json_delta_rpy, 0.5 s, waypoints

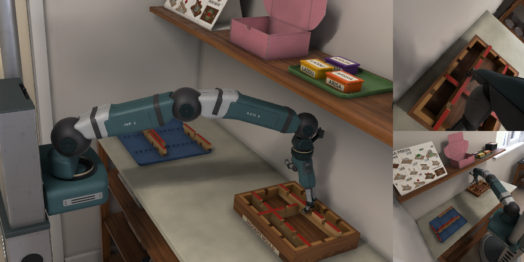R 709 -235 95, 7 59 -81, -2 -81 -59, 96, tips 15 -36 106, 23 130 107, 2 130 108. Base. Camera -215 -1279 908, 42 80 -42, 89 -45 5

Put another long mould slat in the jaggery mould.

{"arm": {"position": {"x": -0.5, "y": -0.1, "z": -13.3}, "thumb": {"thumb_x": 0.0, "thumb_y": -0.4, "thumb_z": -0.5}, "index": {"index_x": -26.0, "index_y": 5.2, "index_z": -10.3}, "middle": {"middle_x": 23.0, "middle_y": -12.6, "middle_z": 3.7}}}
